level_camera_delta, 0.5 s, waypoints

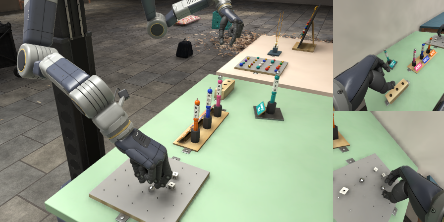R -37 449 510, 0 100 0, 98 1 -22, 23, tips 15 28 124, 23 66 125, 6 66 126, -10 40 66, -21 40 59. L 241 282 1129, -21 91 -36, -63 15 76, 18, tips 15 -23 124, 15 -71 126, 6 -43 74, -10 -40 66, -21 -39 59. Base. Camera 487, 0 47 88, 100 0 0

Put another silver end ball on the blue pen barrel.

R500523503500500499499t500500500i500500500m500500500r500500500l500500500 L500500500500500500499t500500500i500501499m500500500r500500500l500500500 B500500500
